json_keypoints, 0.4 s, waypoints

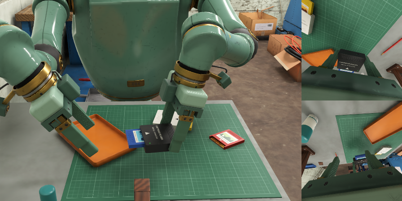R 652 -153 930, -3 56 -83, -100 -5 1, 79. L 616 10 890, 1 -27 -96, 100 2 0, 74. Camera 1169 -130 1254, -88 16 -45, 18 98 1
{"right": {"points": [656.2, -219.7, 1029.4, 701.6, -150.6, 929.3, 602.9, -155.4, 930.1]}, "left": {"points": [615.8, 42.8, 1006.0, 663.4, 11.4, 890.4, 569.4, 9.1, 890.5]}}

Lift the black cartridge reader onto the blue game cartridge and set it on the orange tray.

{"right": {"points": [651.1, -293.9, 1042.5, 706.0, -231.8, 942.6, 607.6, -222.3, 943.4]}, "left": {"points": [574.6, -33.8, 996.3, 595.5, -83.0, 880.9, 523.4, -39.3, 880.0]}}
